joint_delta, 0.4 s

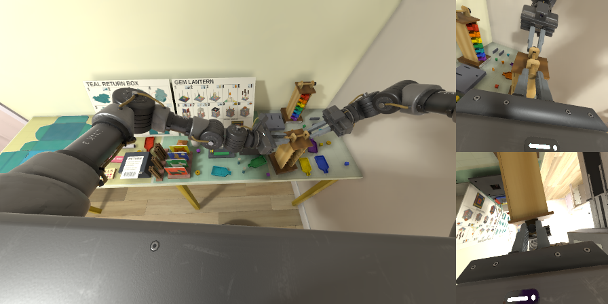R joints 97 49 -130 76 -26 69 -144, 523 -309 236, -25 83 -50, -96 -29 0, 17. L joints 75 8 -113 98 11 -19 -103, 490 -197 237, 27 -92 -28, -96 -28 0, 17. Torso joints 828. Base. Camera 119 3 710, 53 3 -85, 5 -100 0

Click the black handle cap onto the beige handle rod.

R500500500500500500500483 L499488504486495501505483 B500500500
